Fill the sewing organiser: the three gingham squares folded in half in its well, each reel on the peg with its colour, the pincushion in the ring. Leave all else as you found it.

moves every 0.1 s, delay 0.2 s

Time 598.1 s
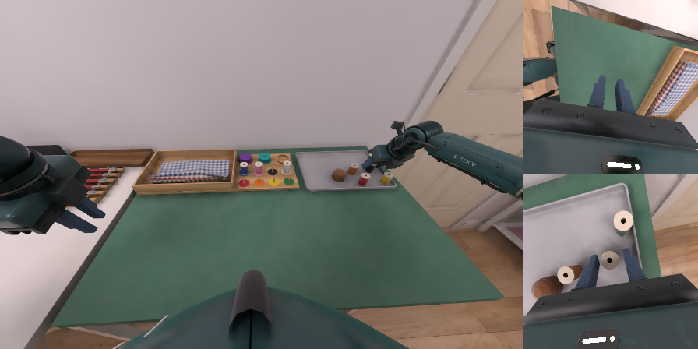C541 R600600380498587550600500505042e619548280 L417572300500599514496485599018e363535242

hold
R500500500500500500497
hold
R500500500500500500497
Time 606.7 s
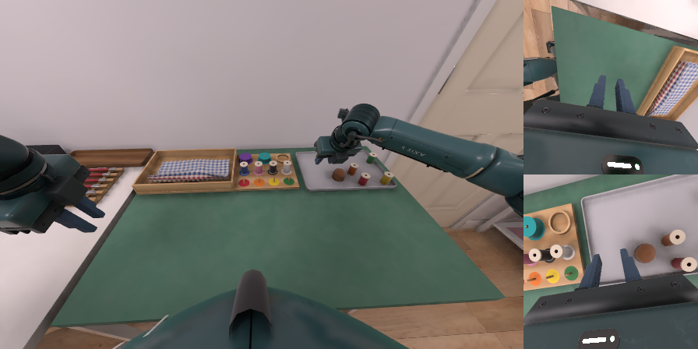C541 R552587369496586550600500507034e608546294 L417571300500599514496486599018e363535242

R537503493
R537504493500501500500
R537504493
R534503494500501500500
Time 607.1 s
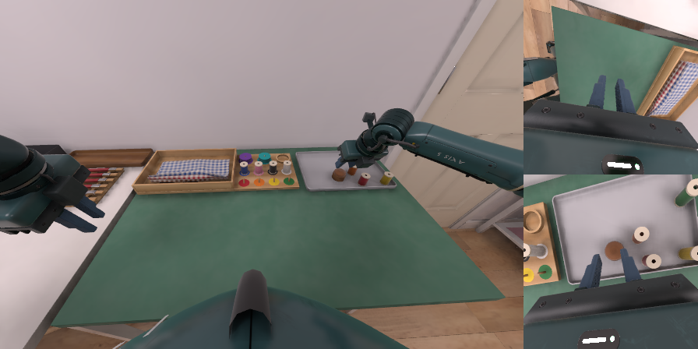C541 R569588366497587550600500506034e618545283 L417571300500599514496486599018e363535242

R530503495
R523502495
R516501497500501500500
R509501499
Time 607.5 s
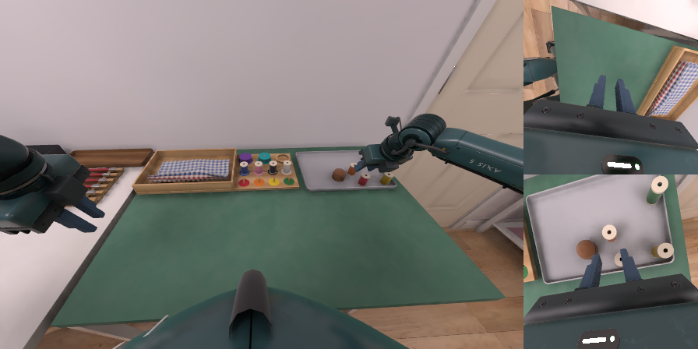C541 R583590363498587550600500505034e624544273 L417571300500599514496486599018e363535242

hold
hold
hold
R500503500500500500508
R500507500
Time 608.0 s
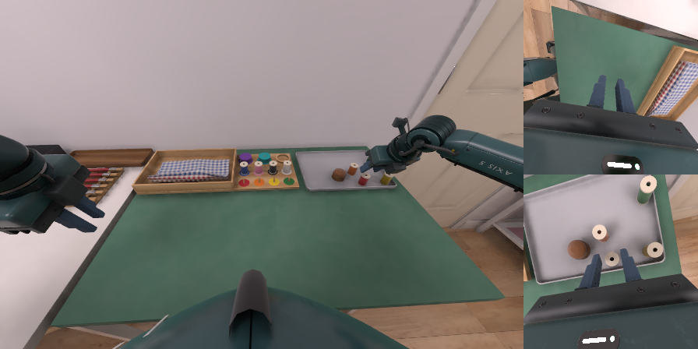C541 R586590362498586550600500504034e625543271 L417571300500599514496486599018e363535242

R500511500
R499514500
R500515500
R500515500
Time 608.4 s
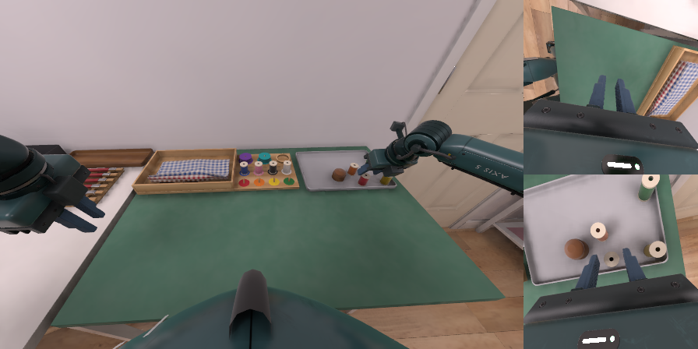C541 R586594362498587550600500504042e625544271 L417571300500599514496486599018e363535242

R500512500
R500508501
R500504500
hold
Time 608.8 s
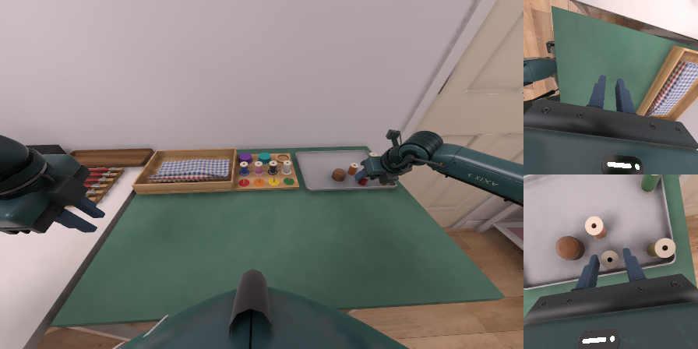C541 R586599363498587550600500504042e625546271 L417571300500599514496486599018e363535242

R500500500
hold
R500500500500500500497
hold
R500500500500500500497
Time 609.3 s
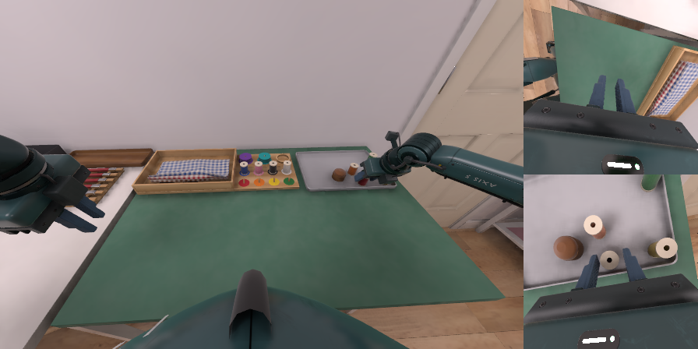C541 R586600363498586550600500504042e625546271 L417571300500599514496486599018e363535242

R500500500500500500497
R500500500500500500497
R499500500500500500497
R500500500500500500497
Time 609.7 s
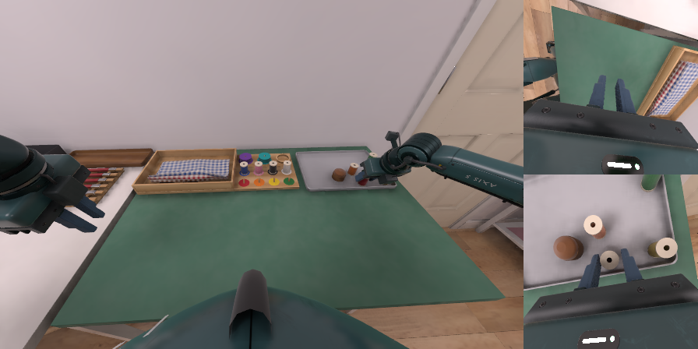C541 R586600363498586550600500504034e625546271 L417571300500599514496486599018e363535242

R500500500500500500497
R500500500500500500497
R500500500500500500497
R500500500500500500497
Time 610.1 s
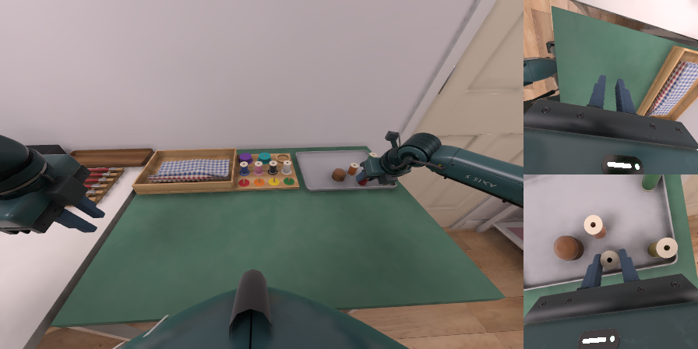C541 R586600363498586550600500504028e625546271 L417571300500599514496486599018e363535242

hold
R500500500500500500497
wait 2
R500492500
R500483500
R500474500
R498469500
